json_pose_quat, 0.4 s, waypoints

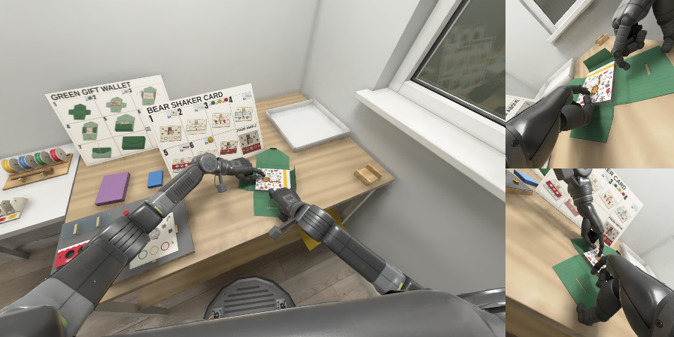R 374 -131 818, 23 7 -97, 93 29 25, 44, tips 17 6 117, 15 86 118, 6 44 74, -10 40 66, -21 39 59. L 514 -45 803, 8 -25 -96, -29 92 -26, 0, tips 32 -78 95, 29 -110 121, 5 -40 64, -10 -37 58, -22 -37 54. Base. Head -7 50. Camera 68 -9 1429, 63 -7 -78, -12 -99 0
{"right": {"position": [0.374, -0.131, 0.818], "rotation": [0.074, 0.589, 0.798, 0.099], "gripper": 0.044, "thumb": [0.017, 0.006, 0.117], "index": [0.015, 0.086, 0.118], "middle": [0.006, 0.044, 0.074], "ring": [-0.010, 0.040, 0.066], "little": [-0.021, 0.039, 0.059]}, "left": {"position": [0.514, -0.045, 0.803], "rotation": [0.021, -0.151, 0.980, -0.131], "gripper": 0.000, "thumb": [0.032, -0.078, 0.095], "index": [0.029, -0.110, 0.121], "middle": [0.005, -0.040, 0.064], "ring": [-0.010, -0.037, 0.058], "little": [-0.022, -0.037, 0.054]}, "base": [0.000, 0.000, 0.000], "head": [-0.115, 0.879]}

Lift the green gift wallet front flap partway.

{"right": {"position": [0.382, -0.133, 0.842], "rotation": [0.079, 0.588, 0.798, 0.104], "gripper": 0.030, "thumb": [0.015, 0.009, 0.117], "little": [-0.021, 0.040, 0.059]}, "left": {"position": [0.511, -0.041, 0.789], "rotation": [0.018, -0.148, 0.983, -0.107], "index": [0.028, -0.092, 0.125], "ring": [-0.010, -0.038, 0.058]}}
